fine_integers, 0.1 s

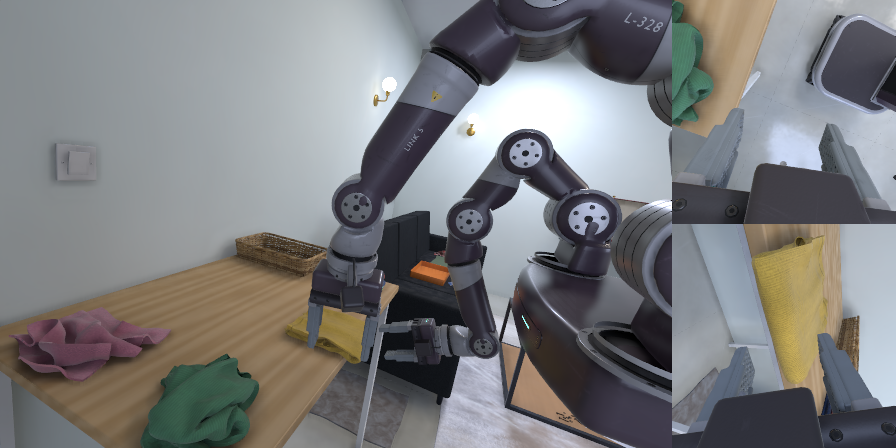R 375 -188 34, 93 0 -38, 38 0 93, 60. L 392 146 194, 3 -14 -99, -98 -22 0, 70. Base. Camera 253 571 463, 37 -91 -19, -91 -40 14
37547,-18810,3381,14915,14850,9977,5979,39246,14566,19436,23813,-19061,1674,7044,0,0,0

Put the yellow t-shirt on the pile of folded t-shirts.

38383,-18849,2220,13825,13742,10893,5979,39243,14570,19421,23810,-19060,1668,7044,21,-20,-1
